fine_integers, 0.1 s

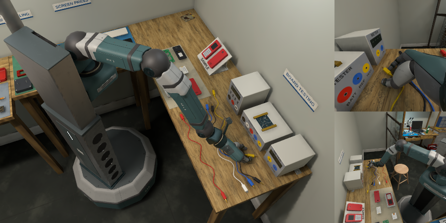R 232 -726 813, 63 -43 -64, -58 -81 -2, 19, tips 15 23 124, 15 70 125, 7 44 75. Base. Camera -381 -776 1908, 44 35 -83, 60 -80 -2
23193,-72607,81333,25189,-8230,11861,1908,1508,2314,12410,1527,7048,12541,664,4398,7469,0,0,0

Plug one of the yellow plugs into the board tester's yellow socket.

23398,-73176,81223,25107,-7906,11741,1894,1451,2301,12443,1478,7041,12535,661,4396,7478,-26,0,-2
